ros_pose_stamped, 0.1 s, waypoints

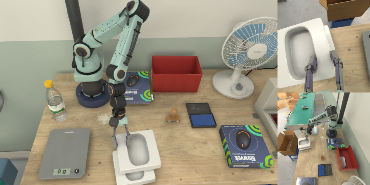R 144 -356 1019, 4 -46 -89, -99 -12 2, 34. Camera 182 -805 1714, 4 71 -70, 100 -5 0
pose: {position: {x: 0.1444, y: -0.3557, z: 1.0193}, orientation: {x: 0.729, y: -0.642, z: 0.171, w: 0.165}}
gripper: {position: 0.0339}

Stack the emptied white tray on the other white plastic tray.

pose: {position: {x: 0.1264, y: -0.3702, z: 0.9694}, orientation: {x: 0.732, y: -0.631, z: 0.196, w: 0.169}}
gripper: {position: 0.0000}
